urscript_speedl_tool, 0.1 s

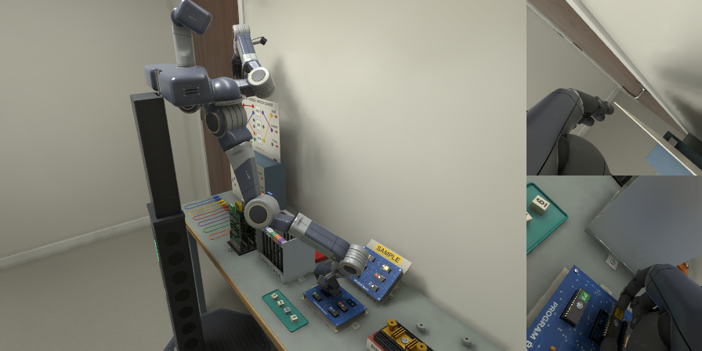R 178 809 895, 9 99 10, -53 -4 85, 19, tips 17 23 107, 17 69 108, 6 45 62, -10 43 56, -22 41 51. L -101 200 1667, 0 100 0, 19 0 -98, 96, tips 15 12 123, 21 -106 124, 4 -106 125, -13 -107 122, -28 -104 102. Base. Camera 846, -2 39 92, 100 5 0

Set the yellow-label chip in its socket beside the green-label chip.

speedl(in_tool([0.006, -0.003, 0.008, 0.00, 0.00, 0.00]), a=5) # right
rq_move(245) # right
set_thumb([0.000, 0.000, 0.000]) # right
set_index([0.000, 0.000, 0.000]) # right
set_middle([0.000, 0.000, 0.000]) # right
set_ring([0.000, 0.000, 0.000]) # right
set_little([0.000, 0.000, 0.000]) # right
speedl(in_tool([0.006, -0.002, 0.001, 0.00, 0.00, 0.00]), a=5) # left
rq_move(0) # left
set_thumb([0.000, 0.000, 0.000]) # left
set_index([0.000, 0.000, 0.000]) # left
set_middle([0.000, 0.000, 0.000]) # left
set_ring([0.000, 0.000, 0.000]) # left
set_little([0.000, 0.000, 0.000]) # left
set_base([0.000, 0.000, 0.00])
